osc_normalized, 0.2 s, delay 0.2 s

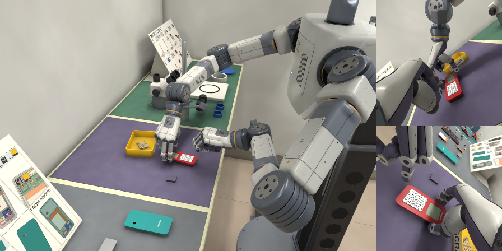R 530 41 23, 2 1 -100, 24 97 2, 45, tips 16 15 125, 24 76 126, 6 76 126, -10 43 56, -22 41 51. L 431 69 68, 54 -15 -83, -80 21 -56, 0, tips 21 -44 81, 17 -48 124, 6 -44 74, -10 -40 66, -22 -39 60. Base. Camera 435 896 665, 4 -85 -52, -100 -6 2

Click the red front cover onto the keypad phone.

[0.006, 0.001, -0.018, 0.000, 0.046, 0.000, 0.37, 0.000, 0.000, 0.000, 0.000, 0.000, 0.000, 0.000, 0.000, 0.000, 0.000, 0.000, 0.000, 0.000, 0.000, 0.000, 0.000, 0.000, 0.000, 0.000, 0.000, 0.000, 1.00, 0.000, 0.000, 0.000, 0.000, -0.010, 0.003, 0.000, 0.000, 0.000, 0.000, 0.000, 0.000, 0.000, 0.000, 0.000, 0.000, 0.000, 0.000]
